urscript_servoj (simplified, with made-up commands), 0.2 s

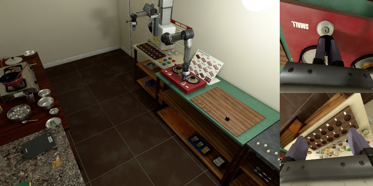R joints 69 124 -63 132 104 -88 28, 199 -529 1138, 0 0 -100, -29 -96 0, 94. L joints 2 125 -95 123 40 3 57, 18 600 926, 0 0 -100, 18 -98 0, 11. Torso joints 374. Base. Camera 1133 2081 2165, -28 -72 -63, -93 37 -1
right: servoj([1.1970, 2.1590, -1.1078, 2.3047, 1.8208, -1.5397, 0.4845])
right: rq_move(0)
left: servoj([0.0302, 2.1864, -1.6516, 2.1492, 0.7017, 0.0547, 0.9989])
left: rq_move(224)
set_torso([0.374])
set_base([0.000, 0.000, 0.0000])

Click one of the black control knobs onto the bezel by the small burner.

left: servoj([0.0425, 2.1347, -1.6465, 2.1142, 0.7062, 0.0326, 1.0002])
left: rq_move(255)
